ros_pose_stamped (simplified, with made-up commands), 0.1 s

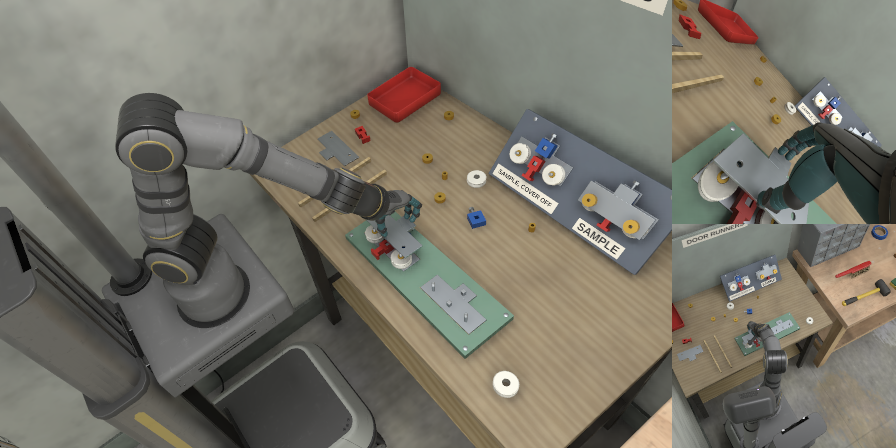R 432 -122 69, 0 -1 -100, 100 -3 0, 50, tips 12 7 105, 18 68 106, 4 71 105. Base. Camera 70 -662 891, 25 59 -77, 80 -57 -17
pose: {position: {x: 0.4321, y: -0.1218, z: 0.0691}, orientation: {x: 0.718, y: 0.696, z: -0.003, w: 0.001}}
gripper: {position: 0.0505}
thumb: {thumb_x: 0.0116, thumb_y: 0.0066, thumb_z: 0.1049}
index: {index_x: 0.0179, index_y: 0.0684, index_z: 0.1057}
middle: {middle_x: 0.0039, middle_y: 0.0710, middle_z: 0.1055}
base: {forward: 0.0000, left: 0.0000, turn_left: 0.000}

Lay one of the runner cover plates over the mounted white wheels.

pose: {position: {x: 0.4250, y: -0.1201, z: 0.0669}, orientation: {x: 0.715, y: 0.699, z: -0.002, w: 0.003}}
gripper: {position: 0.0359}
thumb: {thumb_x: 0.0142, thumb_y: 0.0340, thumb_z: 0.1003}
index: {index_x: 0.0175, index_y: 0.0521, index_z: 0.1031}
middle: {middle_x: 0.0036, middle_y: 0.0600, middle_z: 0.1034}
base: {forward: -0.0001, left: 0.0001, turn_left: 0.000}
